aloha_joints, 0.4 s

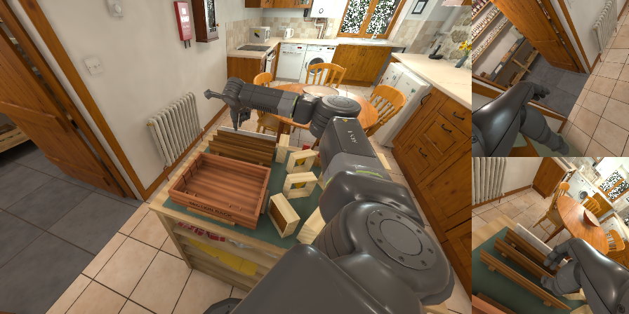R joints 93 59 -91 81 54 -82 80, 562 -481 217, 3 -1 -100, 56 -83 2, 18, tips 15 30 125, 24 63 125, 6 63 125, -10 40 66, -21 39 60. L joints -15 128 37 75 118 -77 9, 459 428 531, 0 0 -100, -100 0 0, 96, tips 15 12 123, 21 -106 124, 4 -106 125, -13 -107 122, -28 -104 102. Torso joints 366. Base. Head -40 41. Camera 58 -54 615, 57 -48 -66, -64 -77 0
[-0.257, 2.235, 0.642, 1.309, 2.061, -1.340, 0.160, 1.00, 0.015, 0.012, 0.123, 0.021, -0.106, 0.124, 0.004, -0.106, 0.125, -0.013, -0.107, 0.122, -0.028, -0.104, 0.102, 1.619, 1.034, -1.593, 1.411, 0.937, -1.434, 1.394, 0.19, 0.015, 0.030, 0.125, 0.024, 0.063, 0.125, 0.006, 0.063, 0.125, -0.010, 0.040, 0.066, -0.021, 0.039, 0.060, 0.366, 0.000, 0.000, 0.000, -0.694, 0.722]

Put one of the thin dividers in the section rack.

[-0.257, 2.236, 0.642, 1.309, 2.062, -1.340, 0.160, 1.00, 0.015, 0.012, 0.123, 0.021, -0.106, 0.124, 0.004, -0.106, 0.125, -0.013, -0.107, 0.122, -0.028, -0.104, 0.102, 1.614, 1.038, -1.590, 1.398, 0.951, -1.471, 1.411, 0.18, 0.015, 0.031, 0.125, 0.024, 0.063, 0.125, 0.006, 0.063, 0.125, -0.010, 0.040, 0.066, -0.021, 0.039, 0.060, 0.366, 0.000, 0.000, 0.000, -0.693, 0.721]
